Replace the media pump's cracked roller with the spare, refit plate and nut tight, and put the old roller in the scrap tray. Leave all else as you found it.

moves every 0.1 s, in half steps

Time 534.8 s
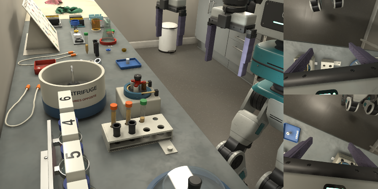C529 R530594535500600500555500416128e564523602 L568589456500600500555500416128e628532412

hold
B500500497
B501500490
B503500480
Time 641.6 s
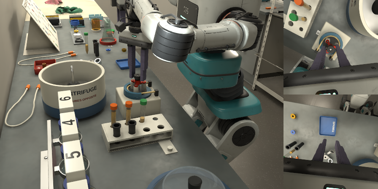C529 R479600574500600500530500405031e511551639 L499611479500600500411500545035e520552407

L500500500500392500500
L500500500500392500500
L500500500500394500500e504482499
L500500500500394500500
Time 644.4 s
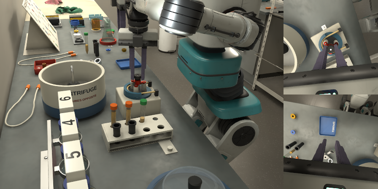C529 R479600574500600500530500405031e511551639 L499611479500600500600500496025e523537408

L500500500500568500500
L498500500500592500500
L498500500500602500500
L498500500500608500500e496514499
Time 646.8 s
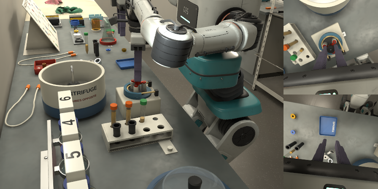C529 R479600574500600500530500405031e511552639 L499611479500600500510500599025e519556407

L500500500500608500500
L500500500500610500500
L500500500500606500510
L500500500500578500500
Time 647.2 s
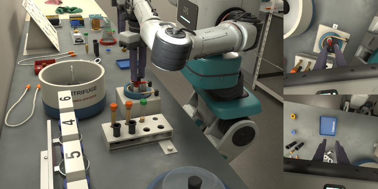C529 R479600574500600500530500405031e511552639 L499611479500600500579500561025e519558407

L500500500500546500500
L500500500500520500500
L500500500500506500500
hold
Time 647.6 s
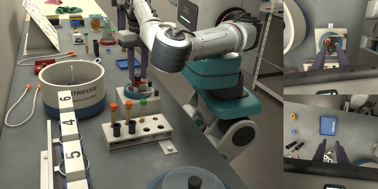C529 R479600574500600500530500405031e511552639 L499611479500600500590500543035e519559407

hold
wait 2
L500500500500470500500
L500500500500438500500e500488502
L500500500500416500500
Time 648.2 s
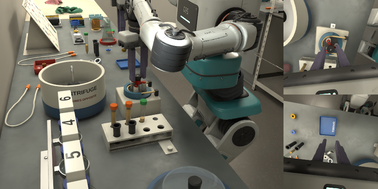C529 R479600574500600500530500405031e511552639 L499611479500600500583500556035e519558407

L500500500500404500500
L500500500500400500500
L500500500500398500500e502484500
L500500500500398500500
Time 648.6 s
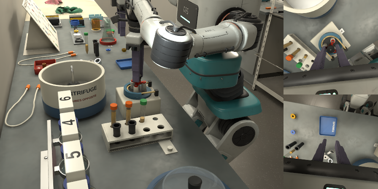C529 R479600574500600500530500405031e511551639 L499612479500600500516500599035e519555407

L500500500500398500500
L500500500500398500500
L500500500500398500500
L500500500500398500500e502488500
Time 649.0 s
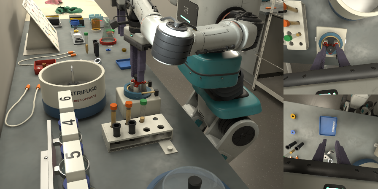C529 R479600574500600500530500405031e511551639 L499612479500600500442500582035e520554407

L500500500500400500500
L500500500500400500500
L500500500500398500500e503486497
L500500500500398500500
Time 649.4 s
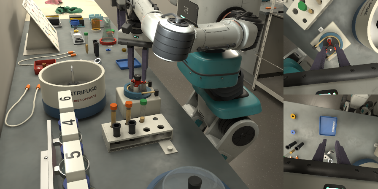C529 R479600574500600500530500405031e511551639 L499612479500600500402500519035e520551407

L500500500500398500500
L500500500500398500500
L500498500500398500500e504484499
L500500500502398500500
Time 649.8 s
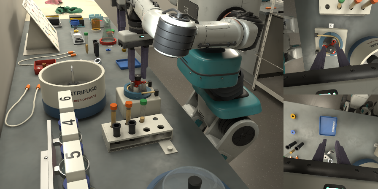C529 R479600574500600500530500405031e511551639 L499611479500600500417500445035e521548407

L500500500502398500500
L500500500500400500500
L500500500500400498500e502482501
L500500500500398500500
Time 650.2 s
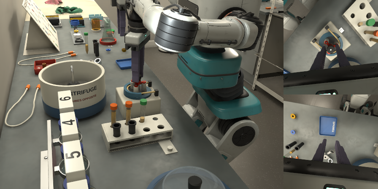C529 R479600574500600500530500405031e511551639 L499612479500600500478500402035e521546407

L500500500500400500500
L500500500500412500500
L500500500500428500500
L500500500500458500500
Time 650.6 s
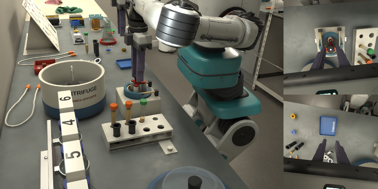C529 R479600574500600500530500405031e511551639 L499611479500600500538500407035e522543407

L500500500500486500500
hold
L500500500502500500480
hold
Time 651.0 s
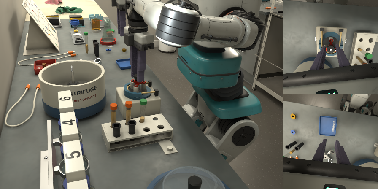C529 R479600574500600500530500405031e511551639 L499611479500600500549500413035e522543407

L500500500500500500500
hold
L500500500500506500500
L500500500500534500500
